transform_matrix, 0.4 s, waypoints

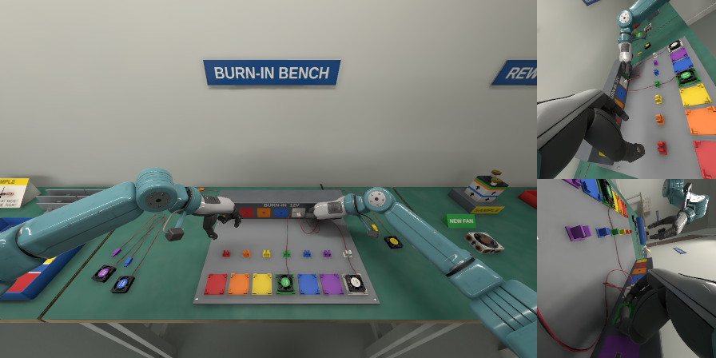R 611 -165 27, 55 17 -82, -11 99 13, 0, tips 19 36 105, 19 56 108, 7 45 63. L 496 122 98, 2 -3 -100, -57 82 -3, 33, tips 15 -13 124, 15 -80 125, 7 -43 74. Base. Head 0 37. Camera 175 0 517, 80 0 -60, 0 -100 0
right matrix: -0.826 -0.106 0.554 0.611 -0.014 0.986 0.168 -0.165 -0.563 0.131 -0.816 0.027; gripper: 0.000; thumb: 0.019 0.036 0.105; index: 0.019 0.056 0.108; middle: 0.007 0.045 0.063
left matrix: -0.821 -0.570 0.020 0.496 -0.570 0.821 -0.028 0.122 -0.001 -0.035 -0.999 0.098; gripper: 0.033; thumb: 0.015 -0.013 0.124; index: 0.015 -0.080 0.125; middle: 0.007 -0.043 0.074
base: 0.000 0.000 0.000
head: 0.002 0.643

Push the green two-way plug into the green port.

right matrix: -0.820 -0.165 0.548 0.619 -0.068 0.979 0.193 -0.167 -0.569 0.121 -0.814 0.029; thumb: 0.020 0.055 0.095; index: 0.024 0.034 0.091; middle: 0.007 0.045 0.064
left matrix: -0.823 -0.568 0.018 0.497 -0.569 0.822 -0.034 0.121 0.004 -0.038 -0.999 0.098; gripper: 0.034; thumb: 0.016 -0.013 0.125; index: 0.015 -0.081 0.126
